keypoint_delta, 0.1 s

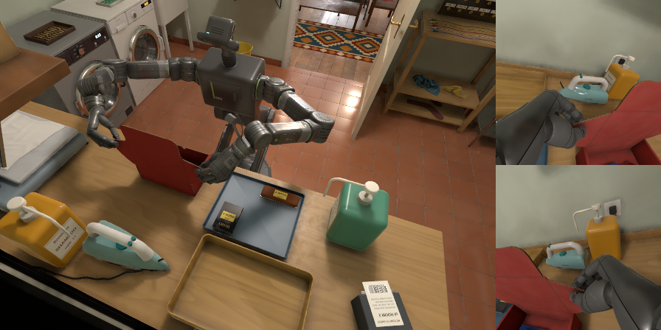R -442 701 665, 72 60 -35, -44 -1 -90, 0, tips 15 39 124, 21 52 125, 4 52 125, -13 52 122, -27 49 109. L -137 705 550, -77 60 21, 26 -1 97, 0, tips 15 -39 124, 21 -53 125, 4 -54 124, -13 -53 122, -28 -51 109. Base. Camera 897, 2 77 63, 100 -3 0

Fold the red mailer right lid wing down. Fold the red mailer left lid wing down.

R507500515493500483484500478t502515495i499492497m500497498r501496498l500500500 L503499516494501476499500475t501487495i500507497m500503499r500503499l500500500 B500500500
